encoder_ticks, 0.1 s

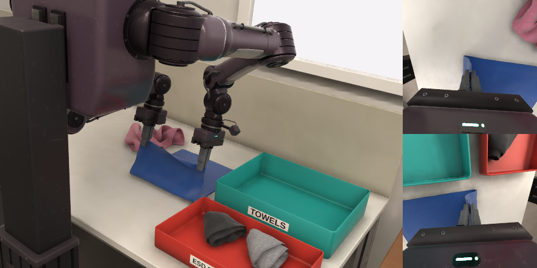R joints 84 15 -119 81 -64 12 67, 420 -73 930, -25 0 -97, -97 0 25, 4. L joints 5 -7 0 94 -17 -114 -72, 421 169 930, -26 0 -97, 97 0 -26, 3. Torso joints 895. Base. Camera -576 -760 1551, 75 53 -39, 60 -80 8
3005,2217,692,2969,1315,2187,2809,4,2100,1968,2051,3113,1855,753,1226,3,895,0,0,2048

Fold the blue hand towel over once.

3012,2218,694,2974,1310,2193,2810,2,2102,1967,2050,3118,1858,743,1224,0,890,0,0,2048
